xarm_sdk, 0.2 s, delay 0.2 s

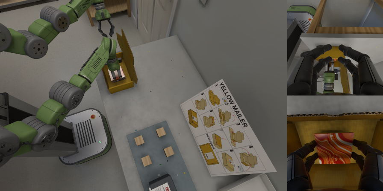R 477 161 38, 0 -1 -100, 2 100 -1, 84, tips 18 -52 147, 18 48 147, -18 48 147, -18 -52 147. L 513 414 113, -1 -57 -82, 100 -2 0, 16, tips 18 16 146, 18 -16 146, -18 -16 147, -18 16 147. Base. Camera 447 -361 885, 16 34 -93, 93 -36 3
right.set_servo_cartesian([476.9, 161.2, 38.1, -179.7, -0.1, 178.9])
right.set_gripper_position(568)
right.move_thumb(18.3, -51.8, 147.3)
right.move_index(18.4, 48.5, 147.1)
right.move_middle(-18.4, 48.3, 146.6)
right.move_ring(-18.4, -51.7, 146.8)
left.set_servo_cartesian([513.0, 414.1, 113.2, 180.0, 34.8, 88.7])
left.set_gripper_position(107)
left.move_thumb(18.1, 15.6, 146.4)
left.move_index(18.4, -16.2, 146.3)
left.move_middle(-18.4, -15.8, 147.0)
left.move_ring(-18.4, 15.8, 146.6)
base.move(0.0, 0.0, 0.0)

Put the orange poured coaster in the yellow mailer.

right.set_servo_cartesian([477.4, 162.0, 37.1, -179.9, 0.1, 178.9])
right.set_gripper_position(553)
right.move_thumb(18.3, -52.0, 147.3)
right.move_middle(-18.4, 48.5, 146.6)
right.move_ring(-18.4, -51.3, 146.8)
left.set_servo_cartesian([513.2, 414.6, 112.9, 180.0, 34.8, 88.7])
left.set_gripper_position(106)
left.move_thumb(18.6, 15.4, 145.9)
left.move_index(18.4, -15.5, 146.1)
left.move_middle(-18.4, -15.8, 147.1)
left.move_ring(-18.4, 16.6, 146.0)
base.move(0.0, -0.2, 0.0)
